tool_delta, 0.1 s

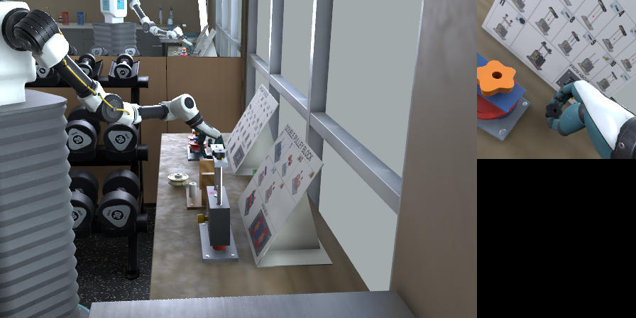R -93 619 2039, 0 100 0, 98 0 20, 25, tips 16 27 124, 24 68 125, 6 65 125, -9 41 57, -21 41 52. Base. Camera 661, 1 30 95, 100 -2 0

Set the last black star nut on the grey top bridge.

R493515461501499492485t500514497i498492498m500494498r499502499l500501499 B500500500
